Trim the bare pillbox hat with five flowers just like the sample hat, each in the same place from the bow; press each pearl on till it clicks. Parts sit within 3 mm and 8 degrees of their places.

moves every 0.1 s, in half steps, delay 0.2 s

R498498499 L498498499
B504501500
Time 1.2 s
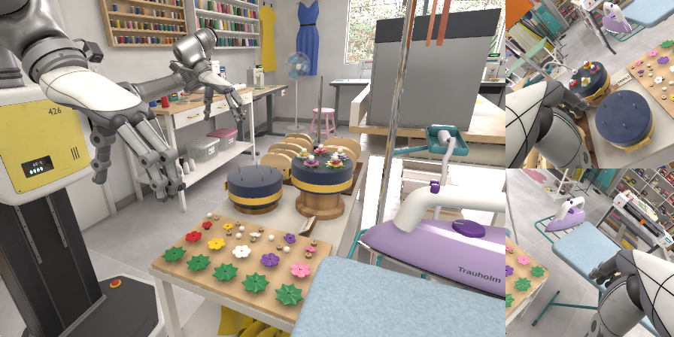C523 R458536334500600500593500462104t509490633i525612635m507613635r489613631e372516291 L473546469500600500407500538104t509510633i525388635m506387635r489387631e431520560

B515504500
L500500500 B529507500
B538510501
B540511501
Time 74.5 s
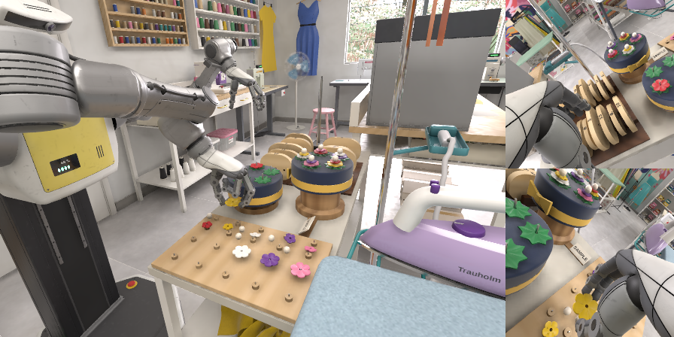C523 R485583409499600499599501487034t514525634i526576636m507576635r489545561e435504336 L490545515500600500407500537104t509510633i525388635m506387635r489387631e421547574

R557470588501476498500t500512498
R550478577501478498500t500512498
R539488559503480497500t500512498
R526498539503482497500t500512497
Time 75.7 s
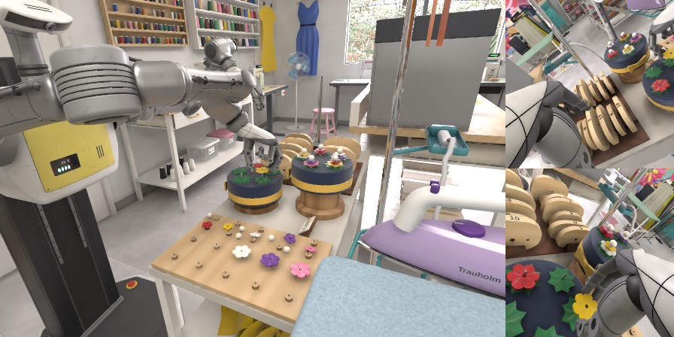C523 R503577435499600500599501515034t514525634i526576636m507576635r489547560e441508353 L490545514500600500407500538104t509510633i525388635m506387635r489387631e421547574

R496502499501496498500t499512498
R497504497500494500500t499512498
R497506497t499512498
R499508498t499512497
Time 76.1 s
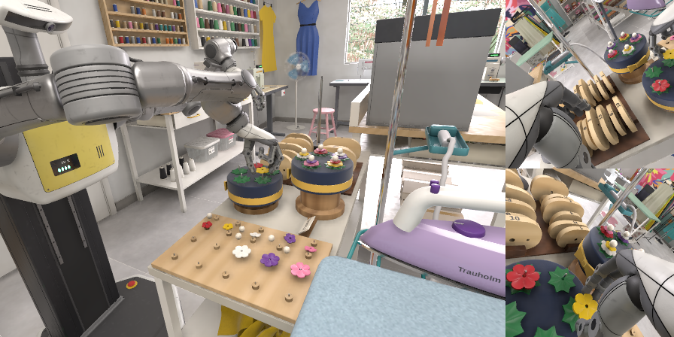C523 R503578436500600500599500517034t514525634i526576636m507576635r489547560e441508353 L490545515500600500407500537104t509510633i525388635m506387635r489387631e422547574

R498510499t499512497
R498508499t499512497
R496508499t499512498
R496508499t499512498
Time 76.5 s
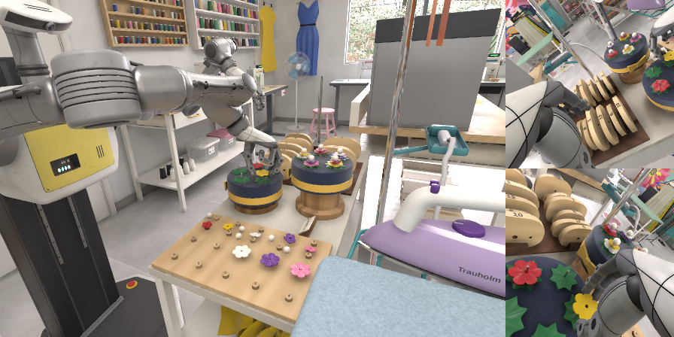C523 R503580435499600500598501518034t514525634i526576636m507576635r489547560e442510353 L490545514500600500407500538104t509510633i525388635m506387635r489387631e422547574

R496508499t499512498
R498506499t499512497
Rt499512497
Rt499512497
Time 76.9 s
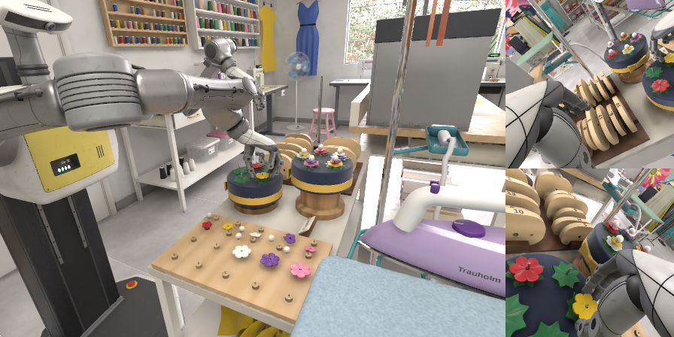C523 R503582435499600500598501518034t514525634i526576636m507576635r489547560e442511353 L490545514500600500407500537104t509510633i525388635m506387635r489387631e422547574

Rt499512497
Rt499512497
Rt499506499i500497499m500498499
Rt500500501i500499500m500499500
Rt500499500i500501500m500501500
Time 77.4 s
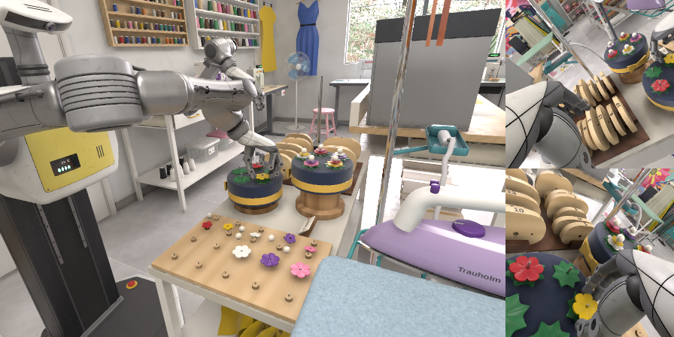C523 R503582435499600500598501518035t514525634i526576636m507576635r489547560e442511353 L490545514500600500407500538104t509510633i525388635m506387635r489387631e421547574

hold
Rt500500499i500502500m500501500
Rt500499500m500501500
Rt499495500i500505500m500505500
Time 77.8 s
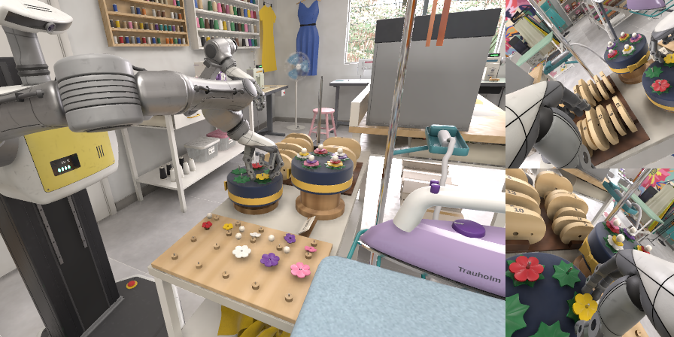C523 R503582435499600500598501518038t514523634i526577636m507577635r489547560e442511353 L490545514500600500407500537104t509510633i525388635m506387635r489387631e422547574

Rt499495500i500506500m500506500r500498505
Rr500497507
Rr500497507
Rr500499506
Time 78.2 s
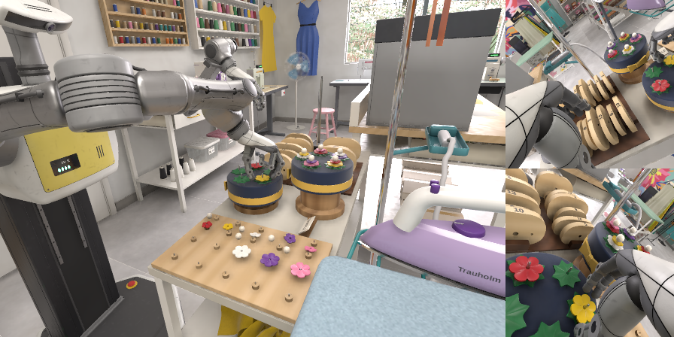C523 R503582435499600500598501518048t513519634i526583636m507583635r489545565e442511353 L490545514500600500407500537104t509510633i525388635m506387635r489387631e422547574

hold
R496492499
R496484499r500500501
R494478486501504498500
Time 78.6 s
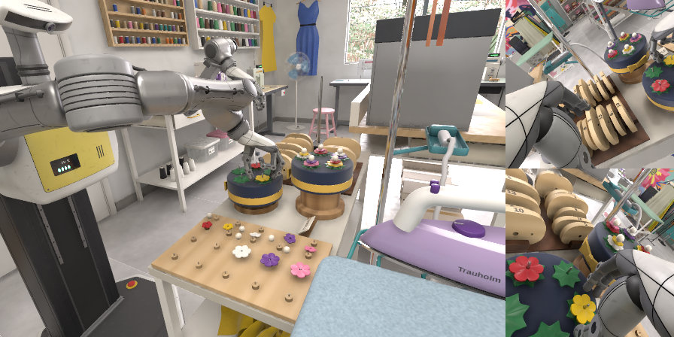C523 R503582435499600500598501518049t513518634i526584636m507583635r489544570e442511353 L490545514500600500407500537104t509510633i525388635m506387635r489387631e422547574

R487480465501512498500
R481486438500516500500
R474496417499518502500
R473506402499518502500
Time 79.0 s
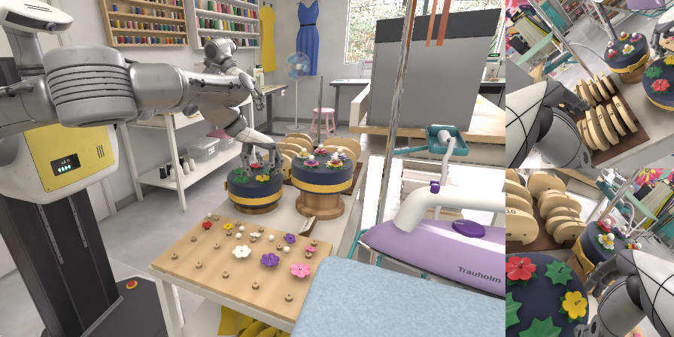C523 R501578429500600500599500511050t513518634i526584636m507583635r489543571e440507348 L490545515500600500407500538104t509510633i525388635m506387635r489387631e421547574

R469514393500520500500
R468520390500520500500
R468524390498520501500
R467532392498520501500
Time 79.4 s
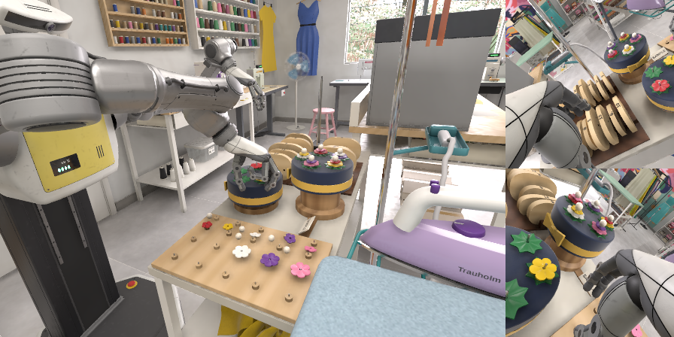C523 R496581408500600501600500498050t513518634i526584636m507583635r489543571e433506332 L490545514500600500407500538104t509510633i525388635m506387635r489387631e421547574

R468538395499520502500
R471546406499518502500
R476550424499516502500
R484550449498512499500
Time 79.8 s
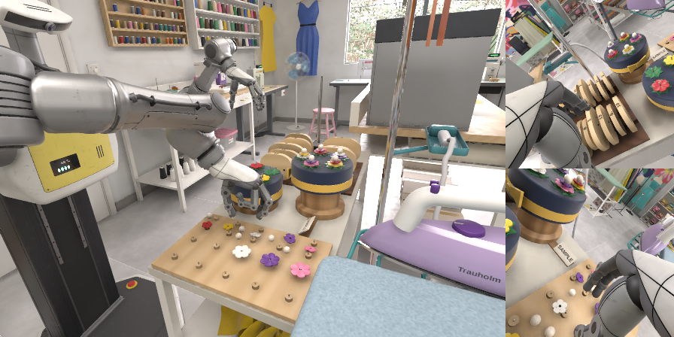C523 R489590385500600501599500483050t513518634i526584636m507583635r489543571e425508318 L490545514500600500407500538104t509510633i525388635m506387635r489387631e421547574

R489542474498508499500
R495530488498506499500
R497518495
R498508499
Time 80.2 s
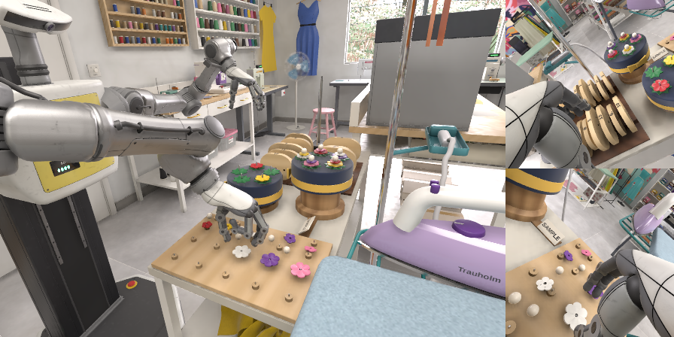C523 R488598380500600500597500478050t513518634i526584636m507583635r489543571e424513315 L490545514500600500407500537104t509510633i525388635m506387635r489387631e421547574

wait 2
R498498499
hold
R496504499
R494514500
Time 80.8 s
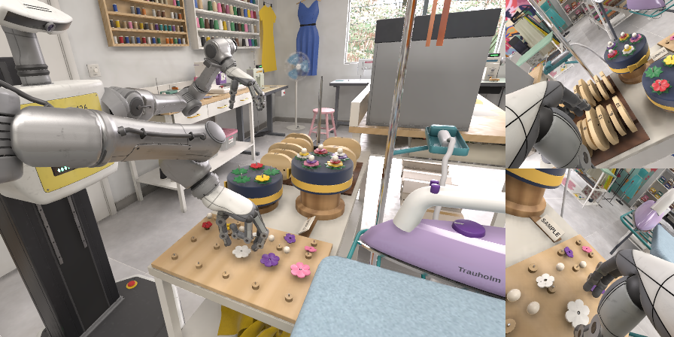C523 R488599380500600500597500477050t513518634i526584636m507583635r489543571e424514315 L490545514500600500407500538104t509510633i525388635m506387635r489387631e421547574

R496520501
R496522499
R498520499
R496514499
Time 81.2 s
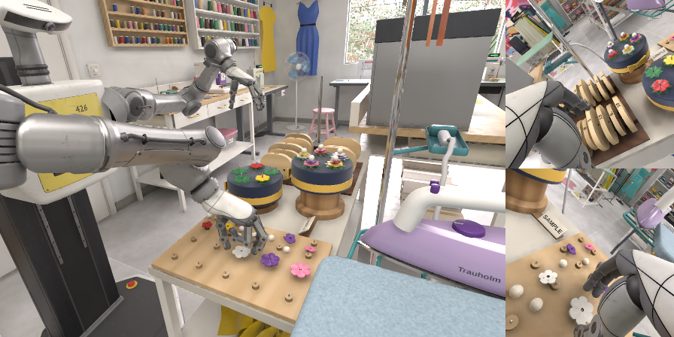C523 R488603380500600500597500477050t513518634i526584636m507583635r489543571e425516315 L490545514500600500407500538104t509510633i525388635m506387635r489387631e421547574

R498506499
hold
R498500499
hold
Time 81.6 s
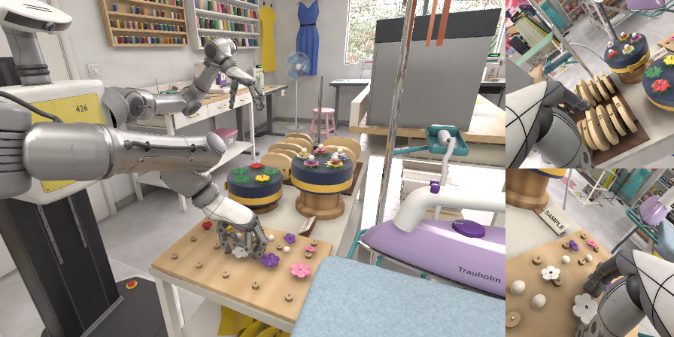C523 R488605380500600500597500477050t513518634i526584636m507583635r489543571e425518315 L490545514500600500407500538104t509510633i525388635m506387635r489387631e421547574

hold
Rt501503500i500496500m500497500
Rt501505500i500494500m500496500
Rm500496500
Rt501504500i500494500m500496500
Rt501503500i500494500m500496500
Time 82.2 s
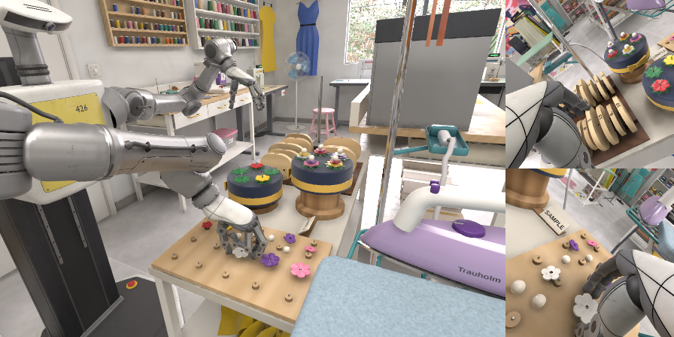C523 R488605380500600500597500477040t514522634i526578636m507579635r489543571e425518315 L490545514500600500407500538104t509510633i525388635m506387635r489387631e421547574

Rt501503500i500494500m500496500
Rt500499500i500499499m500496500
Rm500495500
Rt500505499i499496499m500499499
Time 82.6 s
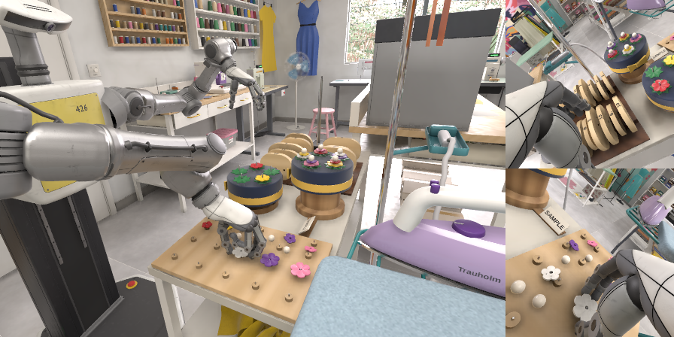C523 R488605380500600500597500477037t514522634i526575636m507576635r489543571e425518315 L490545514500600500407500538104t509510633i525388635m506387635r489387631e421547574

Rt501510498i499493499m500498499r500500498
R496498499t501511499r500500497
Rt501510498m500497499r500500497
R498492499t501510499r500500497
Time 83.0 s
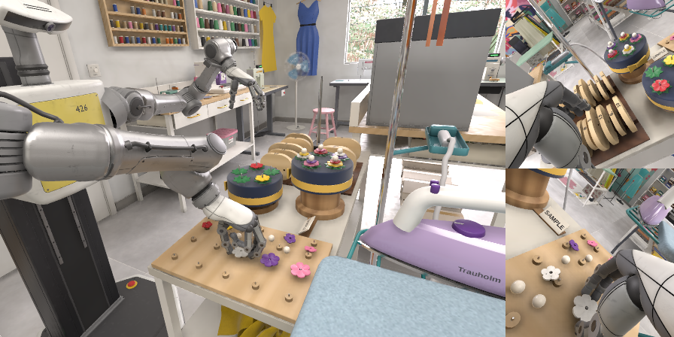C523 R488605380500600500597500477035t514523634i526574635m507575635r489544569e425518315 L490545514500600500407500537104t509510633i525388635m506387635r489387631e421547574

R498484499t501510498i499493499r500500497
R498468501t500510498r500500497
R496452505502498501500t501510498r500501497
R498438522502496501500t500510498m500496499r500501497
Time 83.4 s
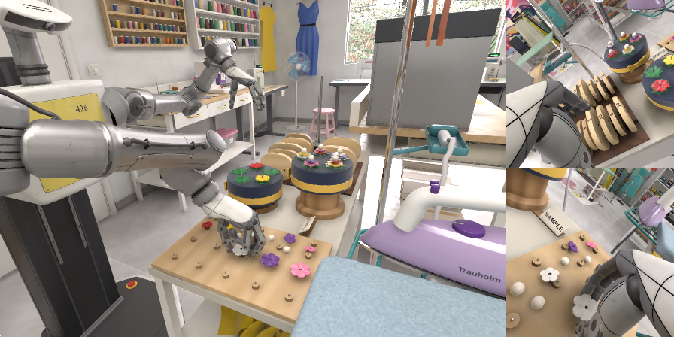C523 R488601380500600500597500477035t514524634i526574636m507575635r489544565e425516315 L490545514500600500407500538104t509510633i525388635m506387635r489387631e421547574

R497430545500492500500t500510498r500501497
R497432568500492500500t501511498i499492498
R498438585500490500500t501511498r500501498
R497448595500490500500t501511498
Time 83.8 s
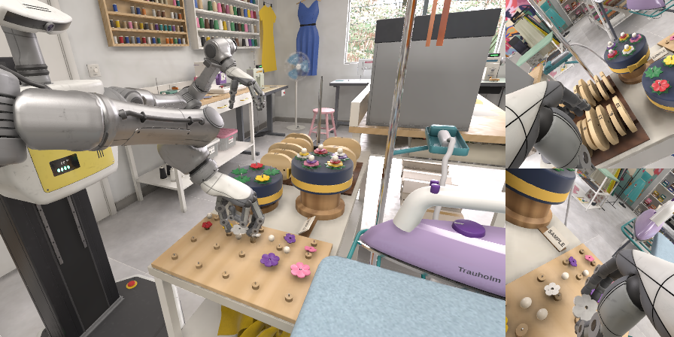C523 R487589388500600500598500481035t514524634i526574636m507575635r489545562e426508319 L490545514500600500407500537104t509510633i525388635m506387635r489387631e421547574

R495456601500490500500t501512498r500501499
R494464605500490500500t501513498i499492498r499501499
R496470607500490500500t501513498
R496476607500490500500t501513498
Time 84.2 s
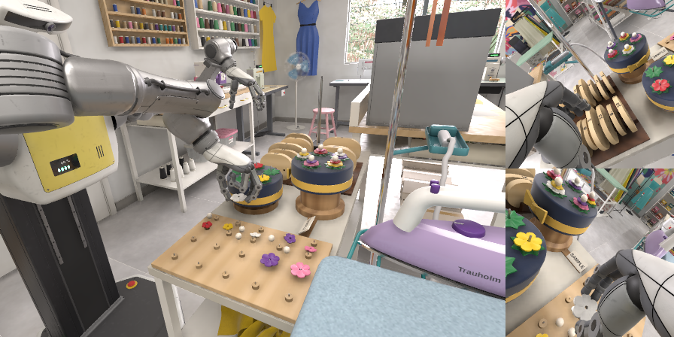C523 R487580409500600500599500488035t514524634i526574636m507575635r489546560e433503333 L490545514500600500407500537104t509510633i525388635m506387635r489387631e421547574

R496478607500490500500t501513497
R495480609502490499500t501513497
R493486608502490499500t501513497
R493490602502490499500t501512498i498491498
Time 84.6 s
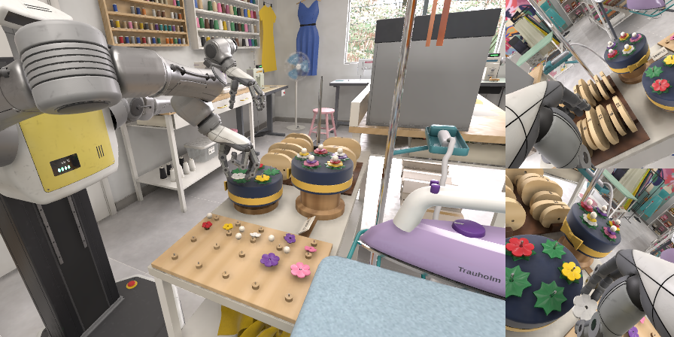C523 R486576431499600500600501495034t514524634i526574636m507575635r488546560e439502351 L490545514500600500407500537104t509510633i525388635m506387635r489387631e422547574

R494496590501490498500t501512498
R496500570501492498500t501512498
R497506547501494498500t501513498
R496508526502494499500t501513498
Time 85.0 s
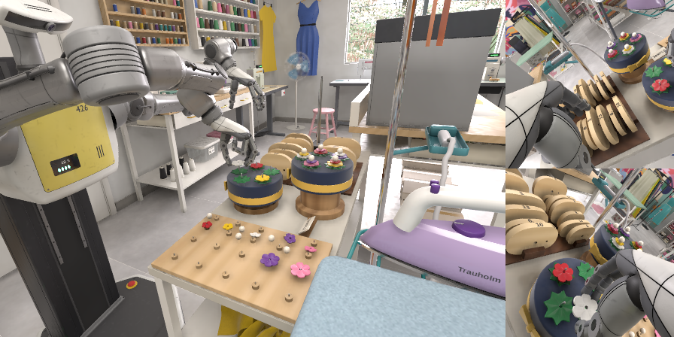C523 R485575450499600499600501502035t514524634i526574636m507575635r488546560e442502366 L490545515500600500407500537104t509510633i525388635m506387635r489387631e422547574

R497508510t501513497
R498506501t501513497
Rt501513497
Rt501512498
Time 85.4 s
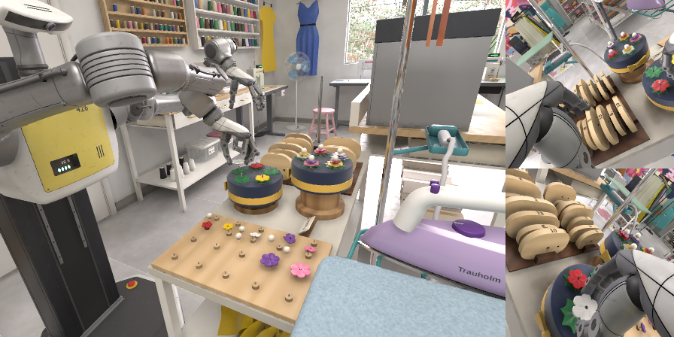C523 R485577454500600500600500504034t514524634i526574636m507575635r488546560e443504369 L490545514500600500407500538104t509510633i525388635m506387635r489387631e422547574

Rt500512498
Rt500512498
Rt501513497
R499502498t501513497
R499504498t500513497
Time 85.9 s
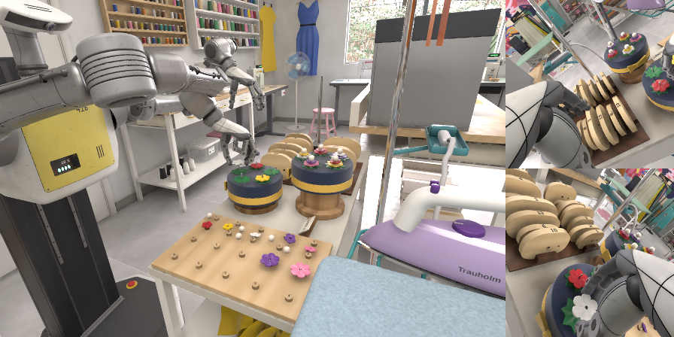C523 R485577454500600500600500504035t514524634i526574636m507575635r488546560e443504369 L490545514500600500407500537104t509510633i525388635m506387635r489387631e422547574

R498508499t500513498
R498508499t500513498
R498508499t500513498
R498508499t500513497
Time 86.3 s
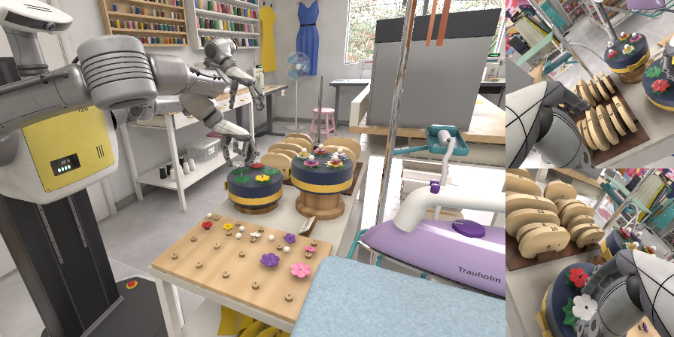C523 R485579454500600500600500504035t514524634i526574636m507575635r488546560e443505369 L490545514500600500407500537104t509510633i525388635m506387635r489387631e422547574

R498508499t500513497
R496508499t500513497
R496508499t500513497
R496506499t500513497
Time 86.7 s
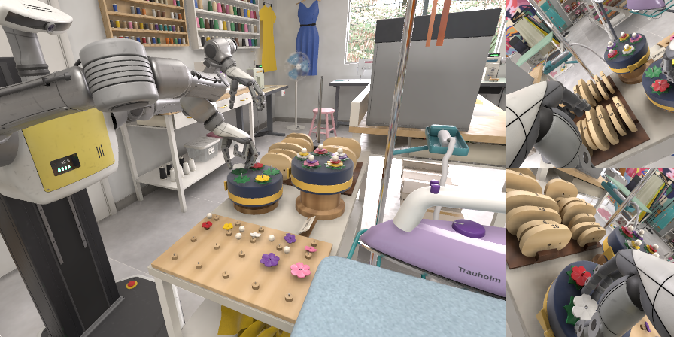C523 R485581454500600500600500504034t514524634i526574636m507575635r488546560e443506369 L490545514500600500407500537104t509510633i525388635m506387635r489387631e422547574

R498502499t500513497
Rt500512498
Rt500512498
Rt500512498
Rt500507499i499495499m500498500
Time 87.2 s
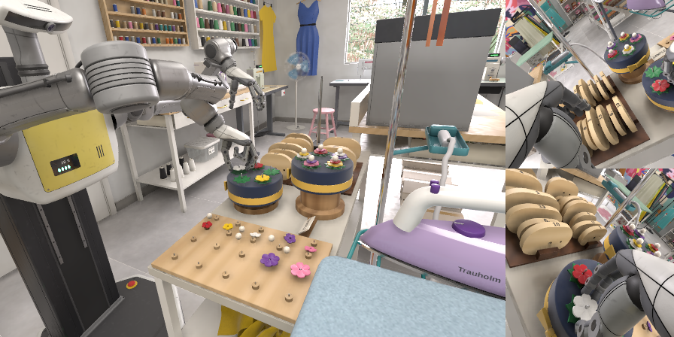C523 R485582454500600500600500504035t514524634i526574636m507575635r488546560e443507370 L490545514500600500407500537104t509510633i525388635m506387635r489387631e422547574

Rt500501500i500501500m500501500
Rt500499500
Ri500501500
Rt500499500m500501500
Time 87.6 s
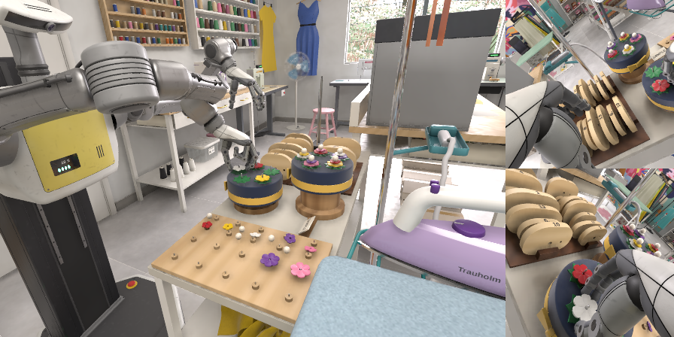C523 R485582454500600500600500504038t514522634i526575636m507576635r488546560e443507370 L490545514500600500407500537104t509510633i525388635m506387635r489387631e422547574

Ri500501500
Rt499495500i500505500m500505500r500500501
Rt499494500i500508500m500507500r500498505
Rt499496500r501497507
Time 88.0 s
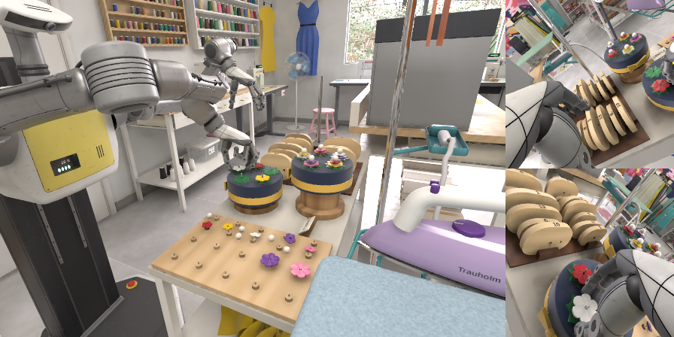C523 R485582454500600500600500504041t514521634i526577636m507578635r488546560e443507370 L490545514500600500407500537104t509510633i525388635m506387635r489387631e422547574

Rt500499500r501497507
Rt500501500r501499506
Rr500500504
R496492499
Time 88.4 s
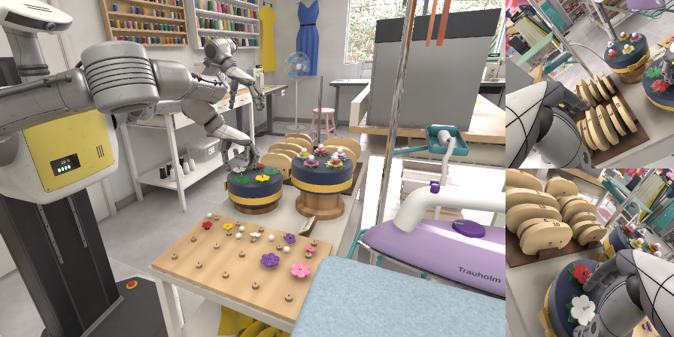C523 R485582454500600500600500504051t513517634i526584636m507584635r489543568e443507370 L490545514500600500407500538104t509510633i525388635m506387635r489387631e422547574

R496482499500502500500r500500501
R500474485500506500500r500500501
R506472464500512500500
R512476437500516500500
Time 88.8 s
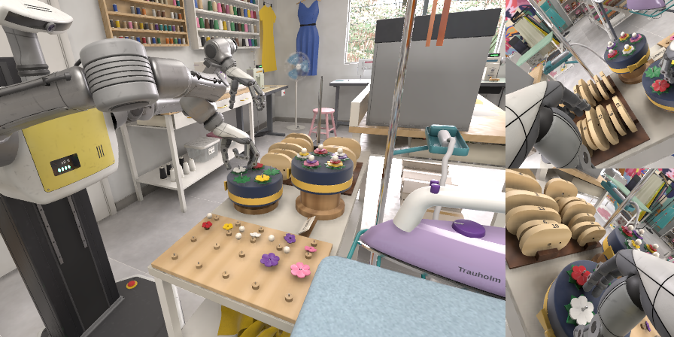C523 R485579453500600500600500503050t513518634i526584636m507584635r489543571e443505369 L490545515500600500407500538104t509510633i525388635m506387635r489387631e422547574

R515486415500520500500
R520496397498522499500
R523504388498522501500
R523510386499520502500
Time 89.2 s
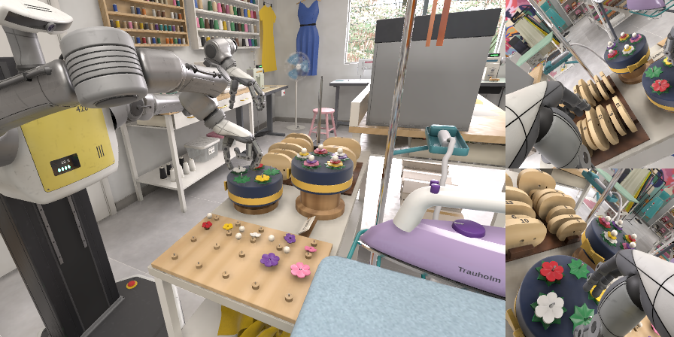C523 R489577437500600500599500489050t513518634i526584636m507584635r489543571e441502358 L490545514500600500407500538104t509510633i525388635m506387635r489387631e422547574

R522514383500520500500
R522516383500520500500
R521520385498520499500
R523524386498520499500
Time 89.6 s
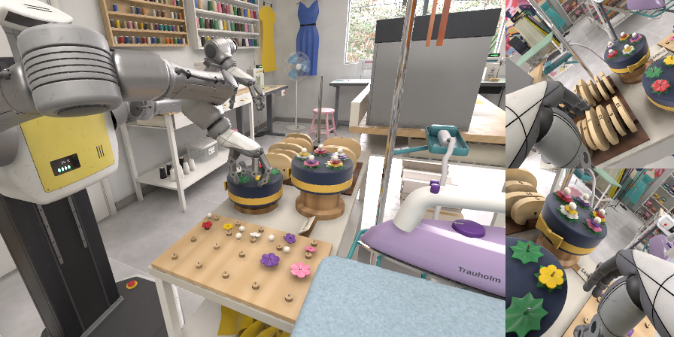C523 R494579414500600501597500475050t513518634i526584636m507584635r489543571e437503342 L490545514500600500407500538104t509510633i525388635m506387635r489387631e421547574

R523526388498522499500
R523532388500522500500
R520538391500520500500
R519542399500520500500
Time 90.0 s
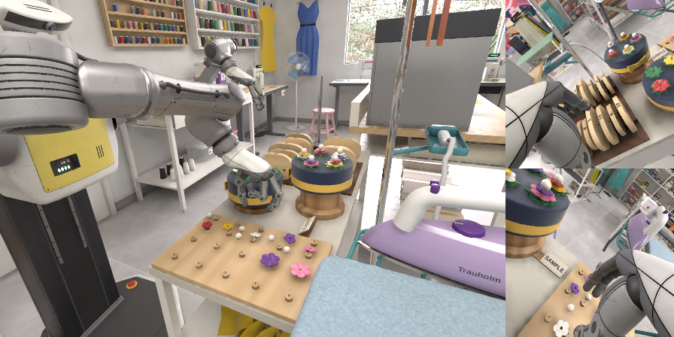C523 R501586388500600501591501460050t513518634i526584636m507584635r489543571e432507330 L490545514500600500407500538104t509510633i525388635m506387635r489387631e421547574

R514544417498518499500
R511542441498516499500
R506538466498512499500
R500530485500508500500
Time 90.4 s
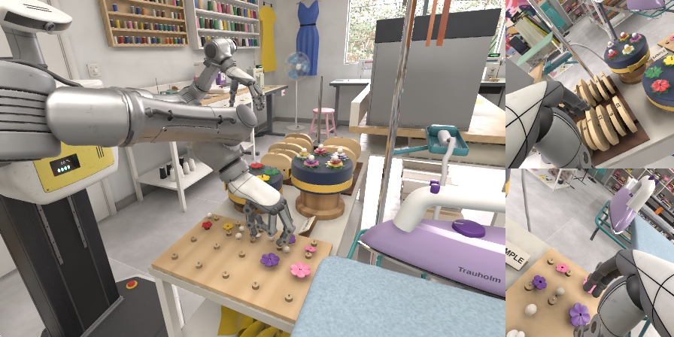C523 R504594374499600500586501450050t513518634i526584636m507584635r489543571e430512323 L490545514500600500407500538104t509510633i525388635m506387635r489387631e421547574

R497518495
R499508498
R498502499
hold
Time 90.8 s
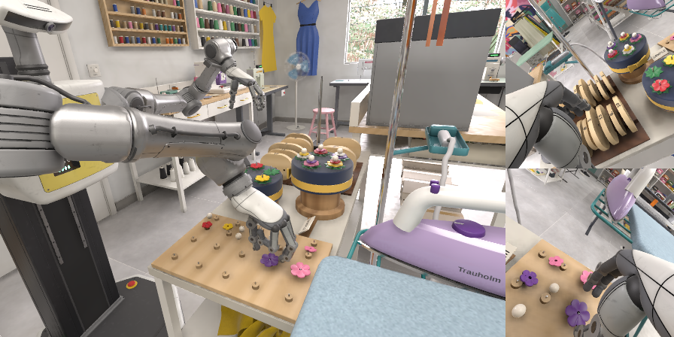C523 R504599372499600500585501447050t513518634i526584636m507584635r489543571e430515323 L490545514500600500407500537104t509510633i525388635m506387635r489387631e421547574

hold
hold
R496506501
R494516500
R494524500
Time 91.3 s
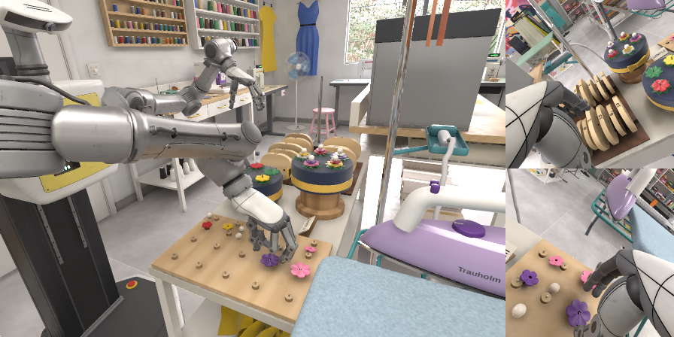C523 R504600372499600500585501447050t513518634i526584636m507584635r489543571e430516323 L490545514500600500407500538104t509510633i525388635m506387635r489387631e421547574

R496522499
R498516499
R498508499
R498504499
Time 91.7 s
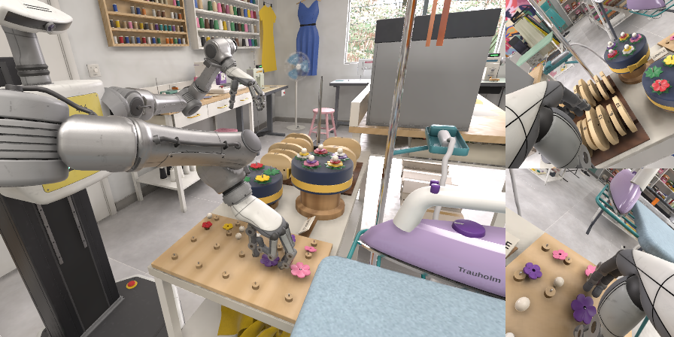C523 R504604372499600500585501447050t513518634i526584636m507584635r489543571e431518323 L490545514500600500407500537104t509510633i525388635m506387635r489387631e421547574

R498500499
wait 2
Rt501504500i500495499m500497500
Rt501505500i500493499m500495500
Rt501505500
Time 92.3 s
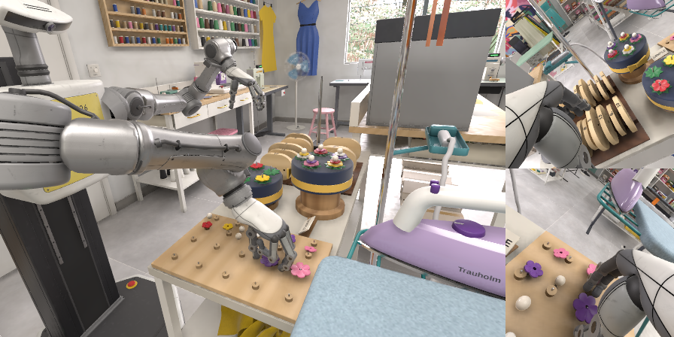C523 R504605372499600500585501447050t513518634i526584636m507584635r489543571e431519323 L490545514500600500407500538104t509510633i525388635m506387635r489387631e421547574

Rt501505500i500496500m500495500
Rt501504500i500496500m500495500
Rt500501500m500495500
Rt500503499i499500500m500499500
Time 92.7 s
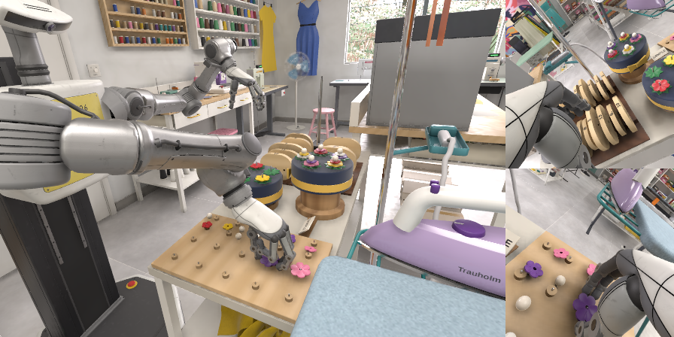C523 R504605372499600500585501447038t514523634i526576635m507577635r489543571e431519323 L490545514500600500407500537104t509510633i525388635m506387635r489387631e421547574

Rt501508498i499498500m500498499r500500498
Rt501514497i499496499m500496498r500500497
Rt501513498i499494499m500494498r500500497
R498492499t501512498i499493499m499493498r500500497
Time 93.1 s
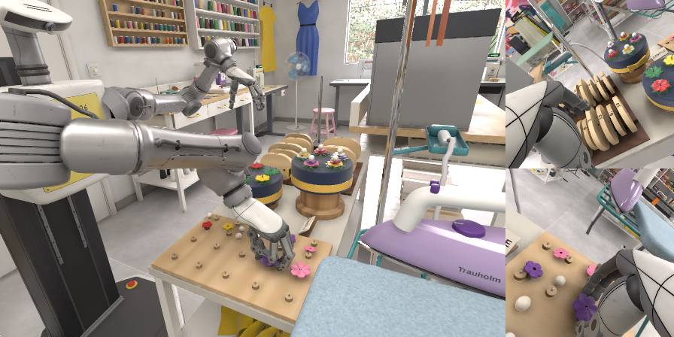C523 R504605372499600500585501447036t514525634i526576635m507577635r489543570e431519323 L490545514500600500407500538104t509510633i525388635m506387635r489387631e421547574

R498482499t501512498r500500497
R499466504501496498500t500512497r500500497
R499452510500488500500t500512497m500494498r500500497
R501442525500480500500t500512497r500501497
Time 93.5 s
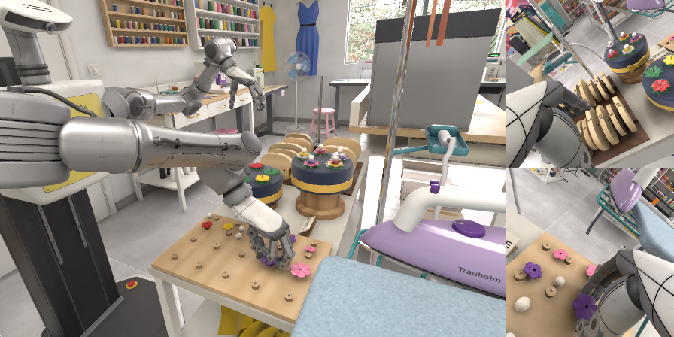C523 R504603372499600500585501447035t514525634i525576636m506576635r489543566e431517323 L490545514500600500407500538104t509510633i525388635m506387635r489387631e421547574

R501438546500472500500t500512497r500501497
R505440568500466500500t500512497r500501497
R506444585500462500500t500512498r500501498
R507450596500462500500t500512498
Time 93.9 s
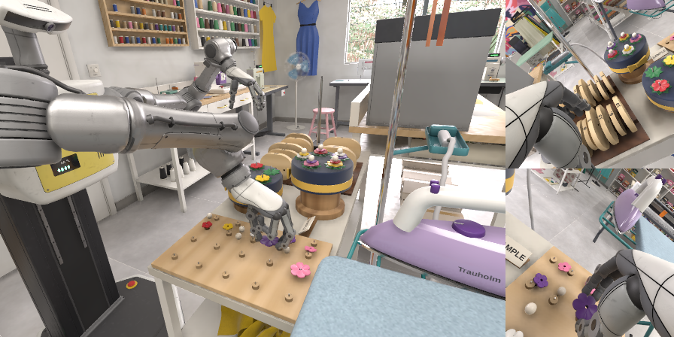C523 R504591379500600500592500461035t514525634i525576636m506576635r489544562e430510325 L490545514500600500407500537104t509510633i525388635m506387635r489387631e421547574

R507454602502460499500t500512498r500502499
R507458604502460499500t500512497
R507464604502460501500t499512497
R509468605502462501500t499512497i500494498
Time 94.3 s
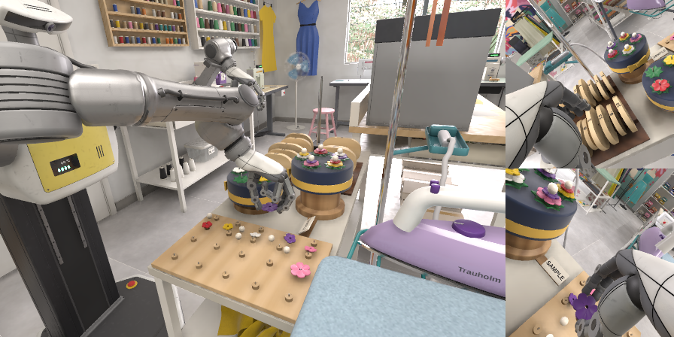C523 R506581402500600500600500491035t514525634i525576636m506576635r489546560e434507333 L490545515500600500407500537104t509510633i525388635m506387635r489387631e421547574

R508472607502462499500t499512498
R507476604502462499500t499512498
R507480604502460499500t499512498m500495499
R509486598501460498500t499512498
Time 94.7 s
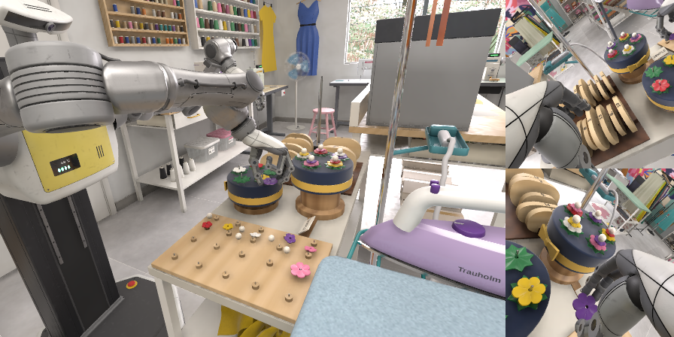C523 R508576421499600500599501515034t514525634i526576635m506575635r489547560e439508345 L490545514500600500407500537104t509510633i525388635m506387635r489387631e421547574

R508492594501460498500t499512498
R505500581502464499500t499512498
R502506563502468499500t499512498i499493499
R500512542502474499500t499512497
